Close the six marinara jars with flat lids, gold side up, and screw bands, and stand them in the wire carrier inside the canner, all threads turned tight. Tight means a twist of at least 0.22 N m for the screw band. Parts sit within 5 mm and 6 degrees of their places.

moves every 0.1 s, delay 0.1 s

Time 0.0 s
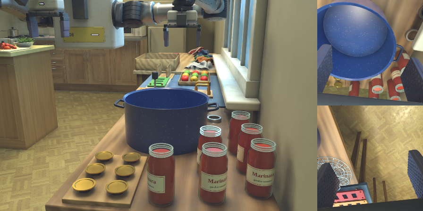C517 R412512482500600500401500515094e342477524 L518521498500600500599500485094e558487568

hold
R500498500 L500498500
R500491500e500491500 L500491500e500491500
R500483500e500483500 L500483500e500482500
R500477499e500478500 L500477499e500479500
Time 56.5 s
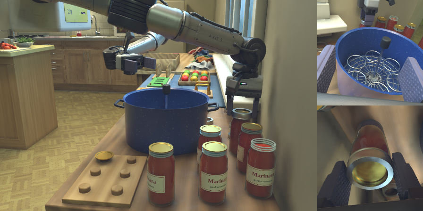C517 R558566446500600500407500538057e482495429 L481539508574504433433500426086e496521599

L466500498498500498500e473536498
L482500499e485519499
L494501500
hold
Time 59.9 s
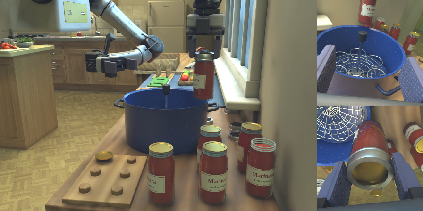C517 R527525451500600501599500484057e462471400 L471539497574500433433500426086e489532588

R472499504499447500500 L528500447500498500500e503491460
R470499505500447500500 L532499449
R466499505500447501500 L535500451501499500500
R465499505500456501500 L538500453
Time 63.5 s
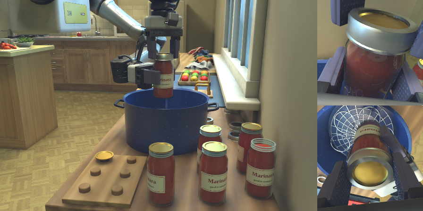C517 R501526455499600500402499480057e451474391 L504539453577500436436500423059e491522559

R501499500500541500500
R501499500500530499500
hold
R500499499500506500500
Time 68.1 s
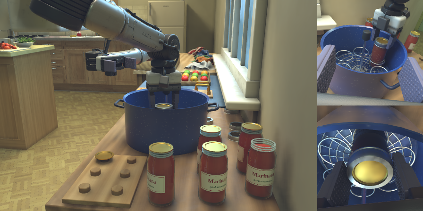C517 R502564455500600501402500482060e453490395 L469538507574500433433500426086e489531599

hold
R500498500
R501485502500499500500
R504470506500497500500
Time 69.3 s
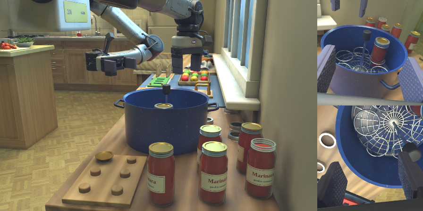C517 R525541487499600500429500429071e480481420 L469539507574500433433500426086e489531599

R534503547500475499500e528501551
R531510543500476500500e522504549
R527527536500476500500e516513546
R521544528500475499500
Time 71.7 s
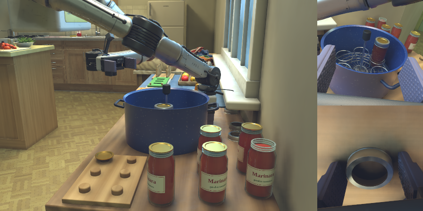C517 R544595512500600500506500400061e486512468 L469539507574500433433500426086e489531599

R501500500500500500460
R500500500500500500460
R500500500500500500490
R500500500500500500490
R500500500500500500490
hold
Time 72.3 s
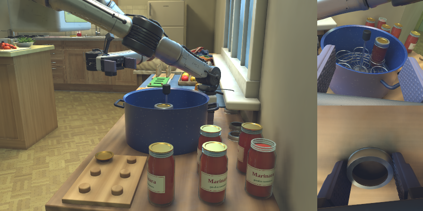C517 R544595512500600500506500400057e486512468 L469539507574500433433500426086e489531599

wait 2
R500498500
R500485499
R500469499e507479480 L503500500500500500460
R501454496e510471475 L516500500501500500460
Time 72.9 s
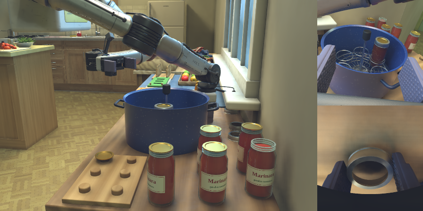C517 R544589512500600500506500400057e488508463 L469539507574500433433500426086e489531599

R500445494e509468472 L532500501501500501460
R499441490501499500500e506466467 L548500503502499502460
R498443483501497500500e504467467 L557501504503499504460
R497452472500488501500e499471465 L560501503504499505460
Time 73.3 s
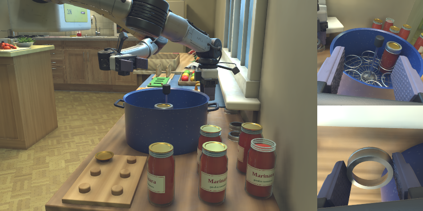C517 R543564507501600501508500400057e491493449 L488539508575505434434500425056e495520607

R495463463500476501500e494475461 L561502503505498506460
R493479452500463501500e488483457 L561502504505498506466
R492493444500454501500e483490456 L560503504505498506500
R492499441500450500500e480493457 L559506504505498506500
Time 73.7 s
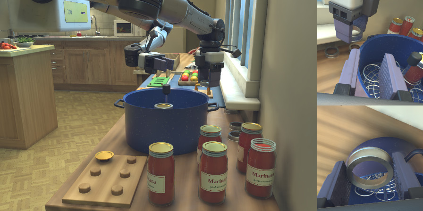C517 R540554484500600501564501423057e486485431 L518540510576517437436500423015e501506613

R492500441500448500500e478493459 L559512504505498506500
R492501441499448500500e477493462 L555519503505499506500
R492501440499448500500e476494465 L550527503505499506500
R492500440500448500500e476494468 L542537503505498506500
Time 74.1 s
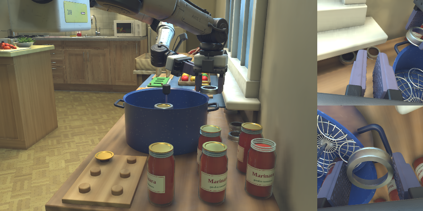C517 R537554462500600500598500481057e475482414 L539548511575527440437500422013e504500612

R492500441500448500500 L534546502505498505500
R492500442500449500500 L524553501504499505500
R492500443500450500500 L515556502504499504500
R492501443499454500500 L507550501
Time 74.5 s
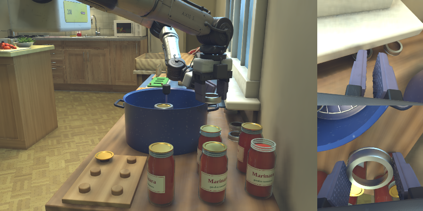C517 R534554436500600500584500554057e464481402 L552569512574536443439500421013e502509605

R492502444499462500500e478496482 L502539500501500501500
R494506453500475500500e483498487 L502524498
R496509467500489500500e490502493 L505510495
R498507483500496500500 L505503496
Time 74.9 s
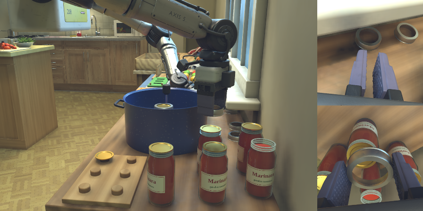C517 R530556416499600500557500582057e457481396 L554580511574537444439500421013e499516600

hold
R500501500
hold
L501500499
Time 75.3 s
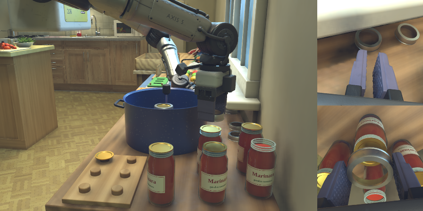C517 R530557414500600500556500583057e456481396 L554581510574537444439500421013e499516599

R500507501 L508502494500499500500
R499514502 L516506488
R499515501 L520508485
R500513501 L521508484
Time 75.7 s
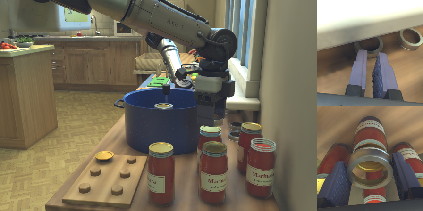C517 R530561415500600500556500583057e457483397 L560583506574537444440500420013e498518592

R500511501 L521508484
R500509500500500499500 L520508485
R500507500 L515508488
R499508501500501500500 L510509492
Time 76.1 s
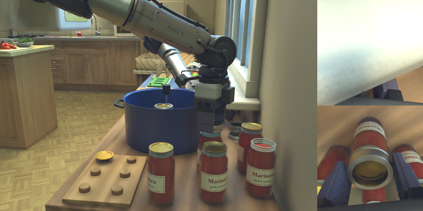C517 R531564414501600499556500583057e458485397 L569586499574537444440500420013e496522580

R498508502501513500500 L505508497
R499502500500528500500 L502505500
R499503500500541500500e500499500 L498503502
R499503500500550500500 L494502506
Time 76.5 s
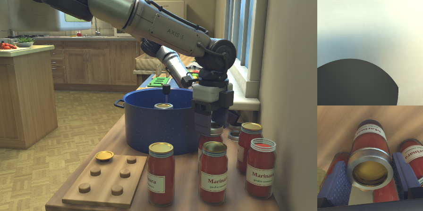C517 R530566415500600500582500557057e458486398 L570588498574537444440500420013e494524576

R499504500500554500500 L491502508
R498504501500554500500e500501500 L489502508
R498504501499554500500e502499501 L496502503
R498504501499554501500e501501501 L504502497
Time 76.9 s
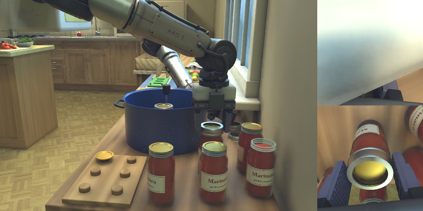C517 R531566415500600500598500480057e458486398 L568588500574537444440500420013e495523580

R498504501500555501500e501501501 L507502495
R498504500500555500500 L506501495501500500512
R498504501500554500500
R498504501500554501500 L500501500
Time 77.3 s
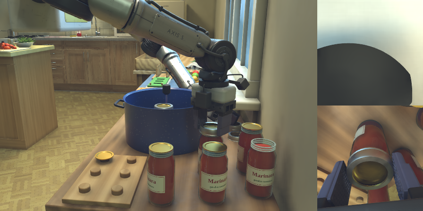C517 R530566415501600500553500415057e457486398 L570589498574538444440501420013e494524576

R498504501500555501500e501501501
R498504501500555501500e501500501
R498504501501554501500e501502501
R498504501501554501500e501502501 L498500501
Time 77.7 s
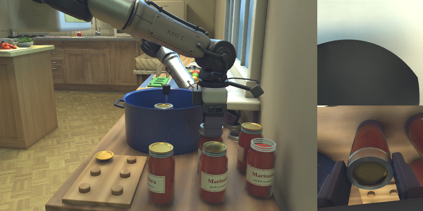C517 R530566415501600500475500403057e457486398 L570589498574537445440501420023e494524576

R498504501501555501500 L492498503
R498504501501555501500 L483496505
R498504502501554500500 L472498508e507494526
R498504501501554500500 L463500510e505495529
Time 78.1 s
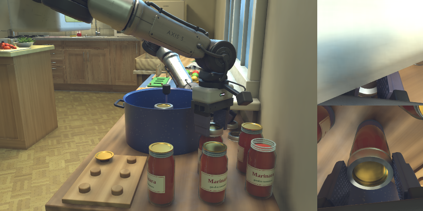C517 R530566415500600499412500452057e457487398 L563588500574538445440501420023e496522583

R499504501501555500500 L459500511
R499504502501555500500e501500501 L459500511
R498504501501554500500e500499500 L466502509
R498504501501553500500e500501500 L476503507499500500490
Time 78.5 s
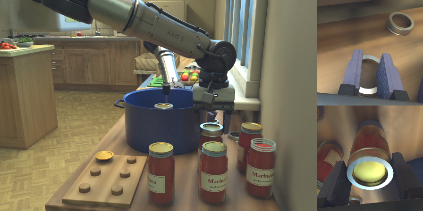C517 R530567415500600500405500531057e458487398 L546588504574538445440501420023e496522594

R499504501500548500500 L487502504
R499504502500539500500 L495501501
R499504501500523500500
hold
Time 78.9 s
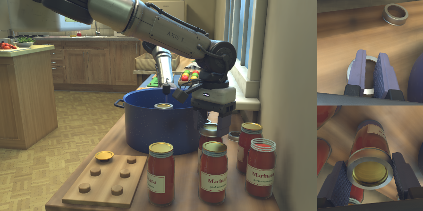C517 R530567415500600500435500576057e457488398 L543588505574537444440500420013e495523596

hold
hold
L499497501
L499493501
L495488505
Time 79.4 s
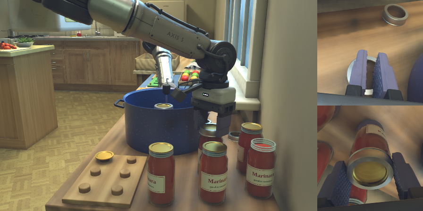C517 R530567415500600500436500577057e457488398 L543587505574537444440500420013e495522596

L491483508
L493474507
L498466503
L500454500499501498500e513473512
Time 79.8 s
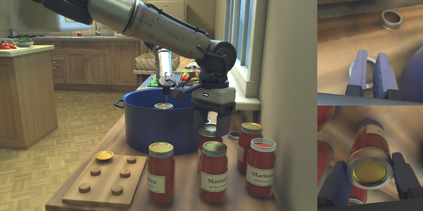C517 R530567415500600500436500577057e457488398 L540576507574537444440500420013e498516602

L499445500497501497540e513470514
L495440500496502495540e511471515
L488441500495502494540e508474515
L477450500495502494540e503484513
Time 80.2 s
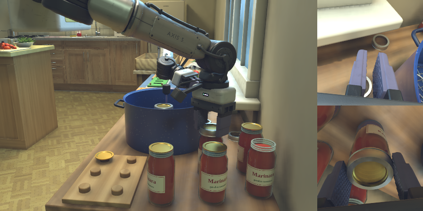C517 R530567415500600500436500577057e457488398 L539554507575530441438500421019e503504609

L465462500496502495540e499495510
L453478500496501495540e496507505
L444491500495501494540e492520499
L440498499494502494536e489527496
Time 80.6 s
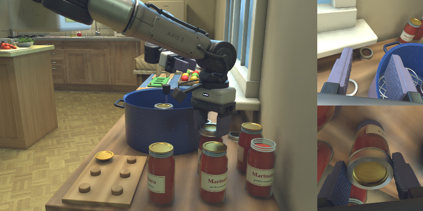C517 R530567415500600500436500577057e457488398 L522539507576520438437500423055e502505612

L438500499494502494500e488530492
L438500500495502493500e487531489
L438500500495502494500e485533486
L439500500496501495500e483533483
